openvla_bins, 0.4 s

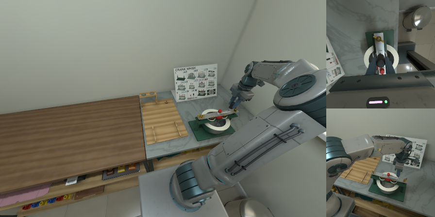R 431 -25 670, -2 70 72, 22 70 -68, 23. Base. Head -14 46. Camera 695, 0 -70 -72

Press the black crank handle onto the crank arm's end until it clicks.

127 133 134 128 128 128 35 128 128 128 128 128
